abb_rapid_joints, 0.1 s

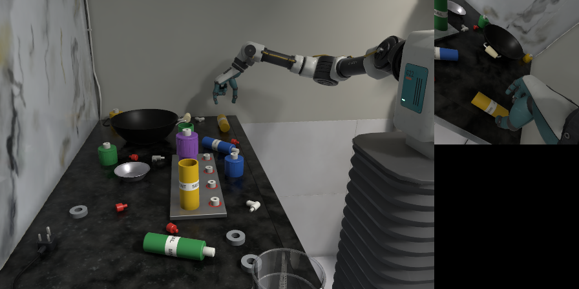R joints 23 70 77 75 -70 -14, 463 -632 117, -1 1 -100, 100 1 -1, 37, tips 15 11 124, 15 82 126, 6 43 74, -10 41 66, -21 39 60. Torso joints 323. Base. Camera 653 802 503, -10 -92 -37, -99 11 0
MoveAbsJ [22.9,70.5,77.0,75.4,-69.9,-13.7], vmax, fine, tool0;
g_MoveTo 36.6;
Set_thumb [15.2,11.3,124.4];
Set_index [15.3,82.3,125.6];
Set_middle [6.4,43.5,74.2];
Set_ring [-9.7,40.6,65.7];
Set_little [-21.4,38.8,59.8];
Set_torso [322.6];
Set_base [0.0,0.0,0.0];

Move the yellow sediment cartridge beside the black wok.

MoveAbsJ [18.5,69.7,75.8,74.7,-63.9,-14.2], vmax, fine, tool0;
g_MoveTo 36.9;
Set_thumb [15.2,11.1,124.4];
Set_index [15.3,81.5,125.6];
Set_middle [6.4,44.0,74.0];
Set_ring [-9.8,40.7,65.1];
Set_little [-21.6,38.8,59.5];
